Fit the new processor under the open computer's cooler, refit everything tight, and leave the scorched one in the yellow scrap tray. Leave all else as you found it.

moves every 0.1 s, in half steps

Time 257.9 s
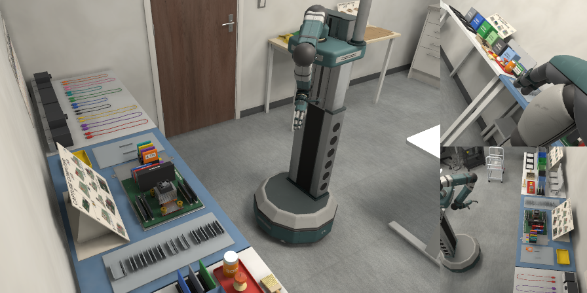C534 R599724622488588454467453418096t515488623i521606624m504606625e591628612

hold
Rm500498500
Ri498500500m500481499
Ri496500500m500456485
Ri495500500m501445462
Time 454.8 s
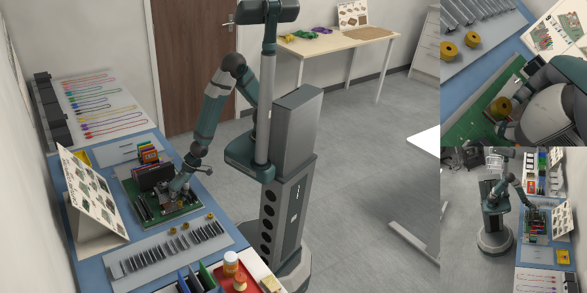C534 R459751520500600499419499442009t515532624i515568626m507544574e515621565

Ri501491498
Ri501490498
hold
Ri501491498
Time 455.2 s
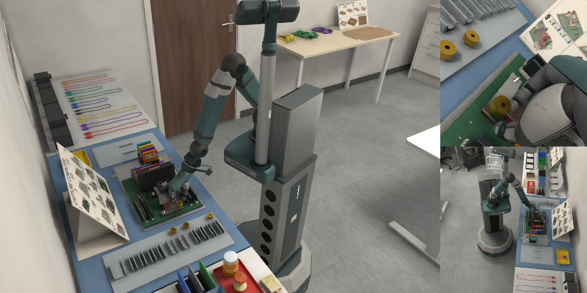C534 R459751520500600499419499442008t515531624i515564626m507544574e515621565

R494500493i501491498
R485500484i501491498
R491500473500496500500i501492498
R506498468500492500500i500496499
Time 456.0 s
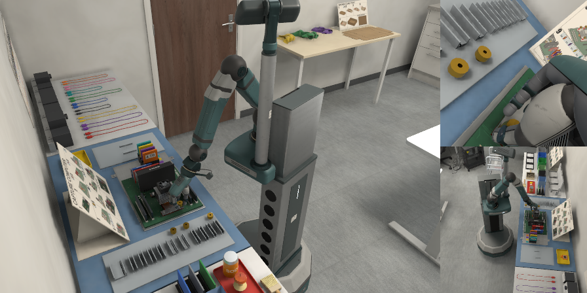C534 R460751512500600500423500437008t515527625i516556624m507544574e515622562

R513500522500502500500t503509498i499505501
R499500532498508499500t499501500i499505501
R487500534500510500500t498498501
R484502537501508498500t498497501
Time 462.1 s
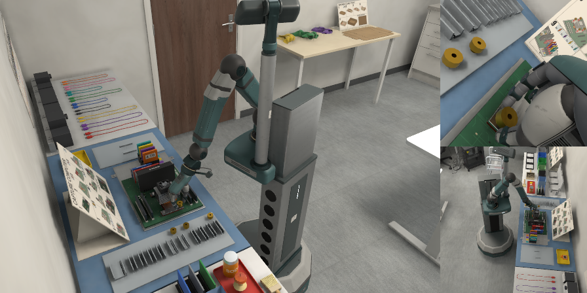C534 R459752516500600500420500439013t507527625i524566626m507544567e514622563

Rt490508500i510493500
Rt499510500i502491499m500500502
Rt508514499i495487497
Rt513516498i492484495
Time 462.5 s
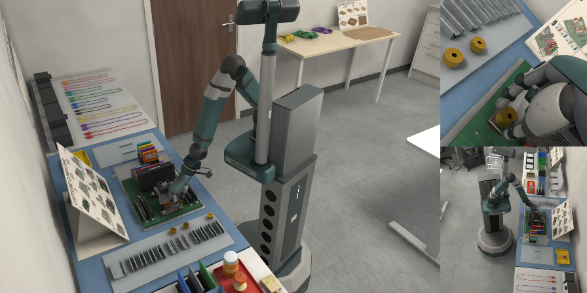C534 R459752516500600500420500439000t503535625i529557625m507544569e514622563

Rt514511498i493488496
Rt514511498
Rt514511497i493489495m500500501
Rt515513496
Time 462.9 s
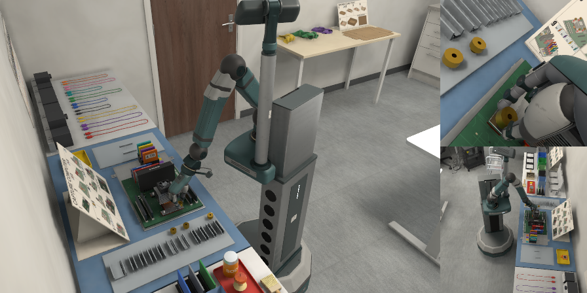C534 R459752516500600500421500439003t505533625i525558626m507544570e514622563

Ri494488494
Rt515515495i495487494
Rt515516495i495486494
Rt514517494
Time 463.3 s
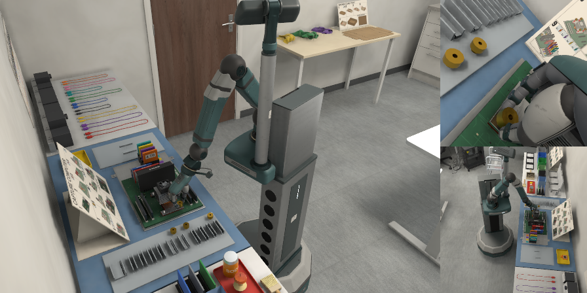C534 R459752516500600500421500439007t508530625i519561625m507544570e514622563

Rt513518494
Rt508516495i500486495
Rt507507498i499495498
Rt508498500i498504500
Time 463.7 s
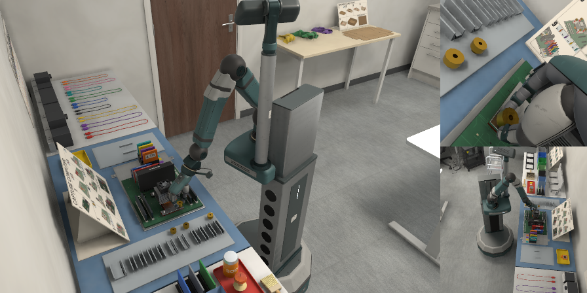C534 R459752516500600500421500439009t511529624i516562625m507544570e514622563

Rt508496500i498506500
Rt505497500
Rt501498500i500503500
Rt499499500
hold
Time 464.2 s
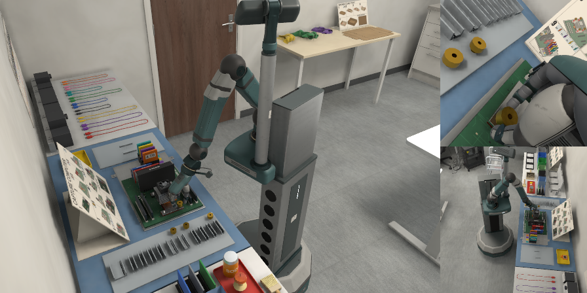C534 R459752516500600500420500439015t516525625i515568625m507544570e514622563

Rm500500501
Rt499500500m499500502
hold
R500498500t499495500i500505500m500500502
R500486500m500500502
R500472496m500500502
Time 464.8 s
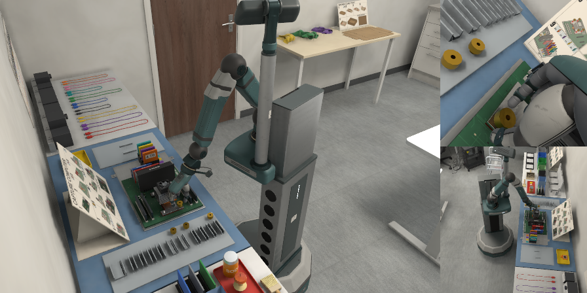C534 R459750516500600500420500439021t515522625i515572625m506544573e515621563

R499460480500496500500t500499500
R497456458500492500500m500500501
R490470424500488500500
R489492398500484500500
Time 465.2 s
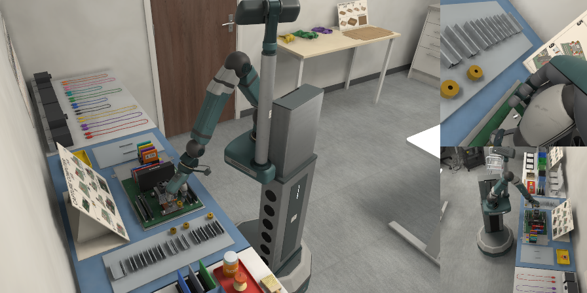C534 R458743505500600500424500434022t515521625i515573625m506544574e518620563

R489506382500484500500
R491510388500484500500
R494526419500490500500
R499540452498494499500
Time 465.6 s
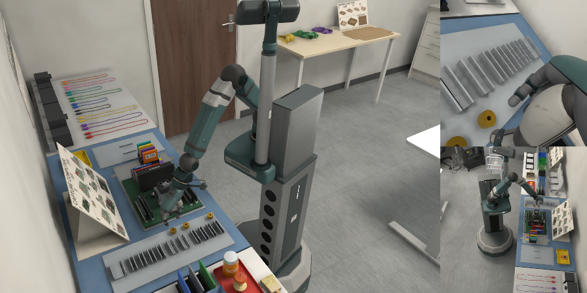C534 R456747486500600501431501428022t515521625i515573625m506544574e514627553

R501532479
hold
hold
hold
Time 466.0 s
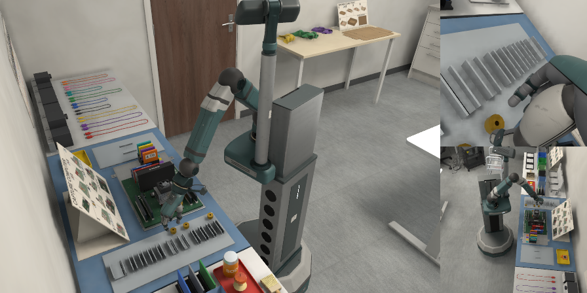C534 R456750484500600500431500427022t515521625i515573625m506544574e512630550

R499520502500500500500
R499536504
R499540502
R500530500
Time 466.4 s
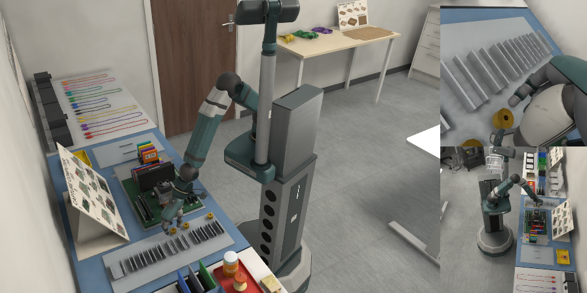C534 R456756485500600500431500427022t515521625i515573625m506544574e510633548

R500516500
hold
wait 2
Rt500506500i500495500
hold
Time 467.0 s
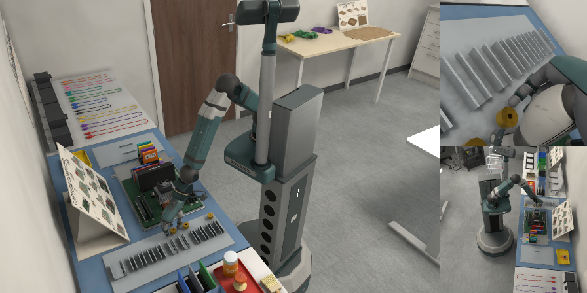C534 R456757485500600500431500427021t515522625i515572625m506544574e509634547

Ri500495500
Rt500505500i500495500
Rt500505500i500495500
Rt500505500i500495500
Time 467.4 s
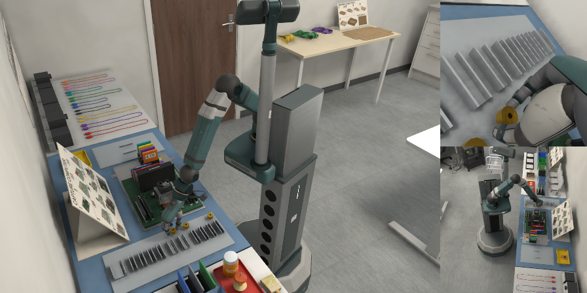C534 R456757485500600500431500427011t515529625i516566626m506544574e509634547

Rt499500500
Rt500503499i500496499m500500499
Rt501507498i501493498m500500497
Ri501494498
Rt501508498i501493498m500500497
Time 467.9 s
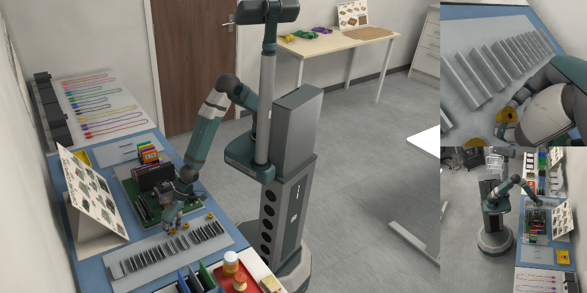C534 R456757485500600500431500427009t515530625i516564625m506544572e509634547

Rt500508498m500500497
Rm500500497
Rm500500497
hold
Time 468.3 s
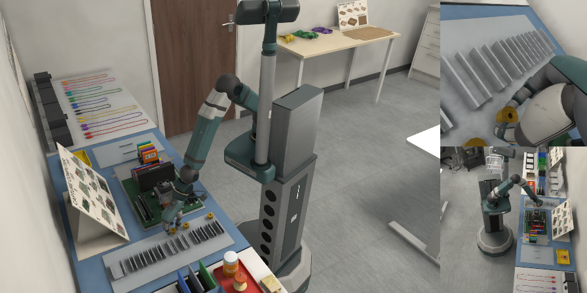C534 R456757485500600500431500427009t515530624i516564625m506544568e509634547

R500492500m500500497
R499476502
R498456510500502500500
R494434528499504502500m500501498
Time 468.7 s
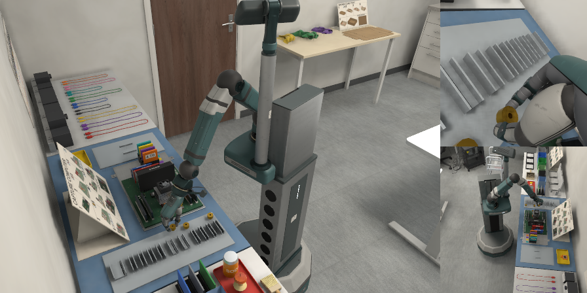C534 R455751486500600500431500428009t515530624i516564625m507544566e511632549

R487426551500508500500
R481428574500514500500
R475434589500518500500
R473436595500518500500
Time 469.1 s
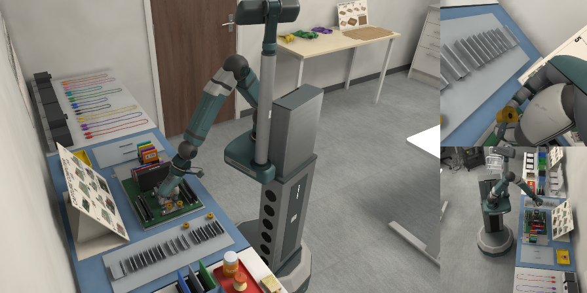C534 R451737501499600499424499435009t515530624i516564625m507545564e517622561

R469440595503520499500
R460448596503520499500
R445462595502522501500
R431480594500524500500
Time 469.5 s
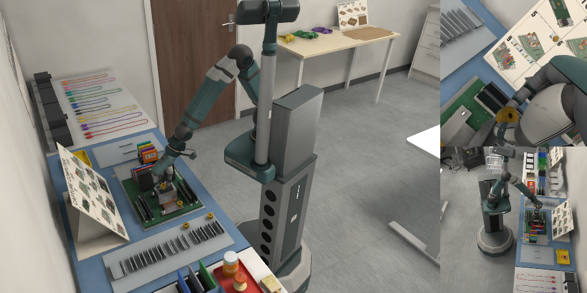C534 R445728517500600500416499445009t515530624i516564625m507545564e521616572

R421496590500526500500
R420510587500524500500
R435536572502518501500
R460574545502510501500
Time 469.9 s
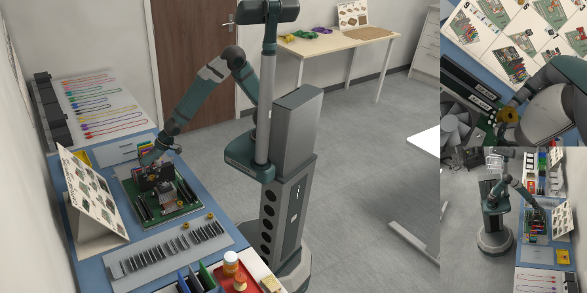C534 R429732534500600500408500460009t515530624i516564625m507545564e514618575

R482592519
R495586507
R499558504
hold
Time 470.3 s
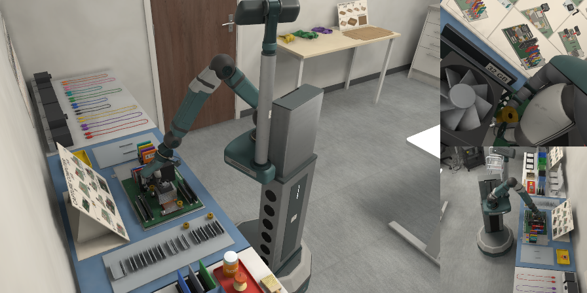C534 R428747535500600500408500461009t515530624i516564625m507545564e504625572

R499506502
hold
hold
R503504499
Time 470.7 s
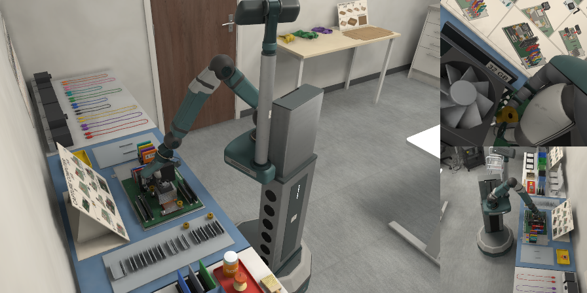C534 R428747536499600500408499461009t515530624i516564625m507545564e503625572

R503508499
R503510499
R500510500
R500508500
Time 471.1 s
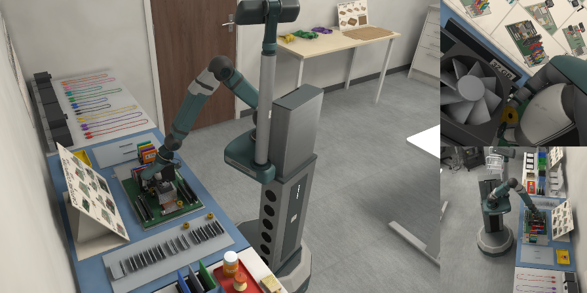C534 R428749535500600500408500461009t515530624i516564625m507545564e502626571

R500508500
R502506501
R502506501
hold
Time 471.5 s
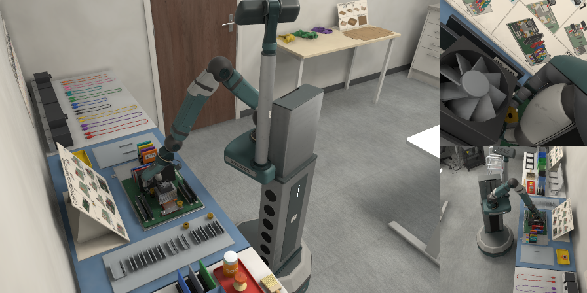C534 R428751535499600500408499461009t515530624i516564625m507545564e502627571

R500502500
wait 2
Rt500504499i500496499
Rt501500500i500500501
Rt500498500i500502500
Rt500496500i500504500
hold
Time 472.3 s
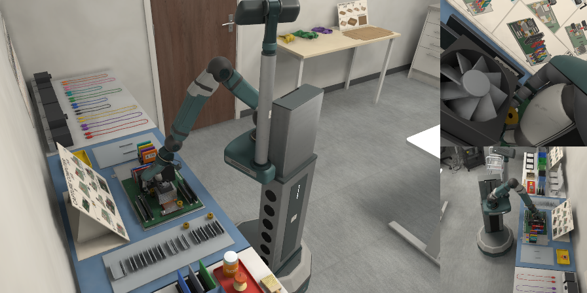C534 R428751535499600500408499461014t515528624i515567626m507545564e501627571

Rt500497500i500502500m500500501
Rm500499505
Rm500499507
R496498509501502498500m500498505
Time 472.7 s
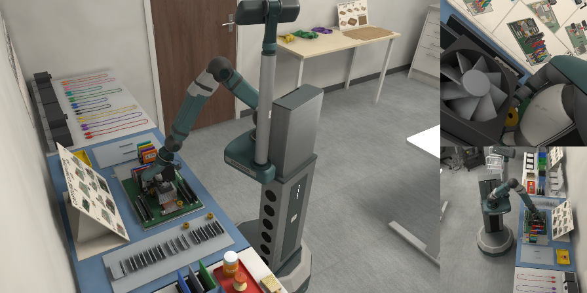C534 R428751535500600500408500461016t515526624i515569626m507544568e501627571

R489498524501506498500m500499504
R486496527500506500500m500500502
R492498516m500500502
Rm500500502
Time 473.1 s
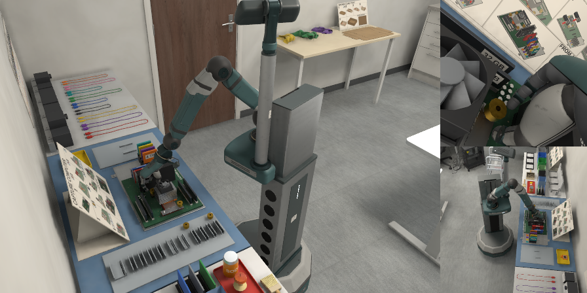C534 R426750539500600500407500464015t515525624i515569626m507543572e501627572

Rm500501502
R499500502
hold
Rt500505500i500494500
hold
Rt500505500
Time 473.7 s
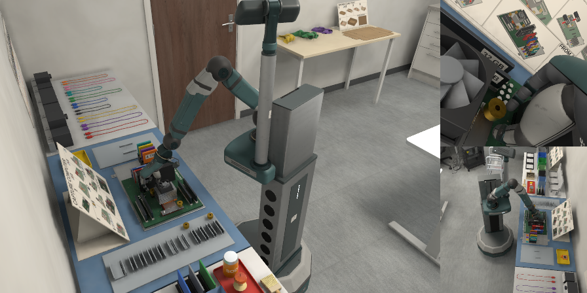C534 R426750540500600500407500464011t515529624i515565626m507544574e501627572

Rt501508498i501491497m500500499
Rt500501500i500499500m499500500
R496500499
R495500496m500500501
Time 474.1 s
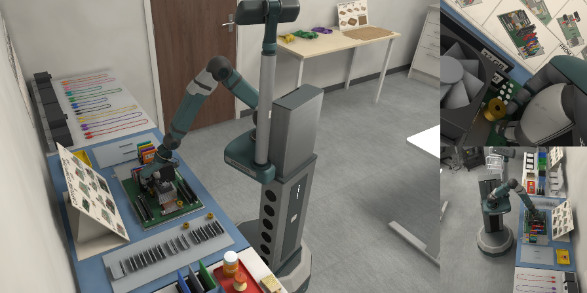C534 R426750539500600500407500464005t515532624i516561625m506544574e501627572

R497500484500498500500
R502500471500496500500
R505500463500494500500
R509500465500494500500t505503500
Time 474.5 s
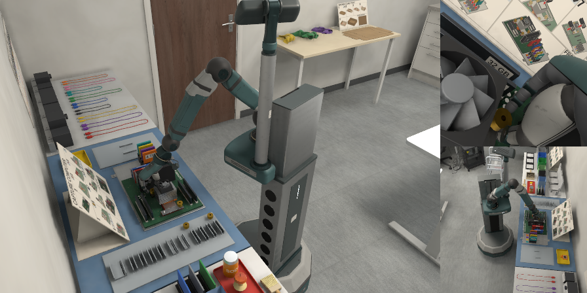C534 R426750535500600500408500461012t508526625i516562626m507544574e501628571

R517498478t509507500
R520498497499498502500t509511499
R514498518499502502500t506511498
R505500532500506500500t502506499
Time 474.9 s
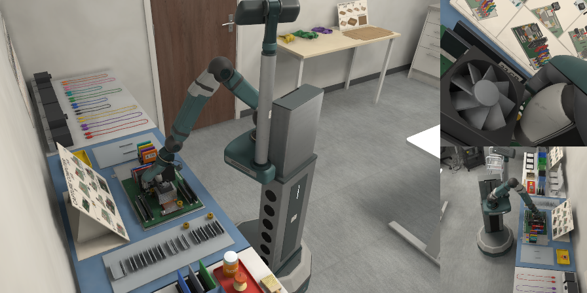C534 R429750534500600500408499460006t517533624i516564626m507544574e502627570

R497502537501508498500t499500500i500499499
R493504540501508498500t497498500i500495498
R485502524t496498500i500492498
R478500500i500492498
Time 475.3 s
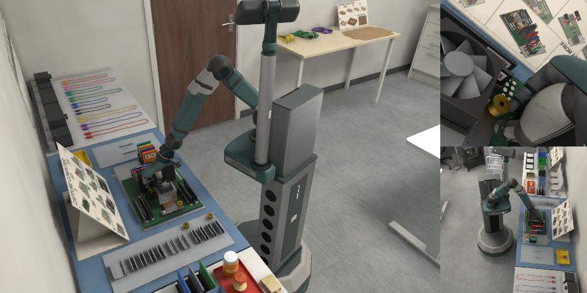C534 R428750540500600500407500464006t516532624i515563625m507544574e501627573

R484500481500498500500i500498500
R496500471500494500500i500501500
R504498465500492500500
R507500464499492502500t505502500
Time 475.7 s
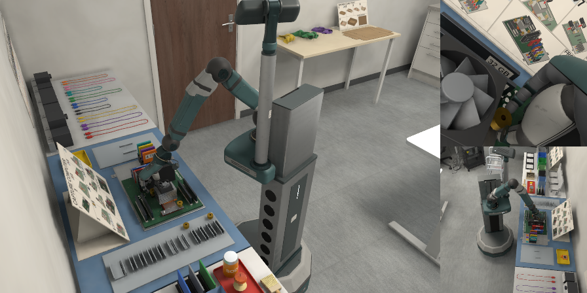C534 R426750535501600500408501461012t509526625i516562625m507544575e501628571

R515500478t508506499
R522500500t509511499
R514498518500502500500t506511498
R506500530500506500500
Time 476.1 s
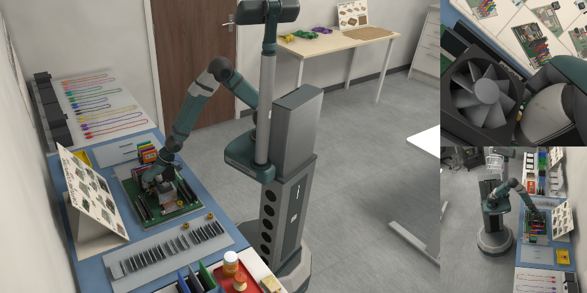C534 R429750534500600500409500460007t517532624i516564625m507544575e502627570

R497502537501508498500t499500500i500498500
R493502540501508498500t497502499i500493498m500500499
R485502524t497508498i502484496m500500497
R478500500500502500500t500516495i503480494
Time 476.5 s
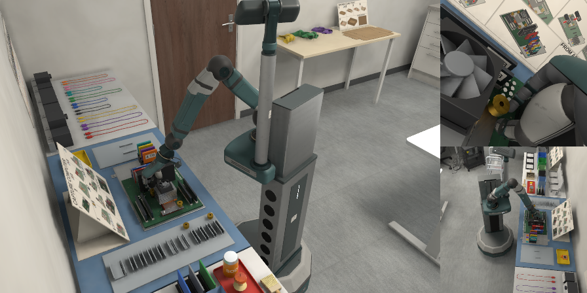C534 R428751540500600500407500464002t516536623i516560624m507544573e501627572

R484500481500498500500t501513496m500500497
R494498476500496500500t499491502i498509503m500500502
R502500501500500500500t502488503i498512504
Rt505486504i498513504
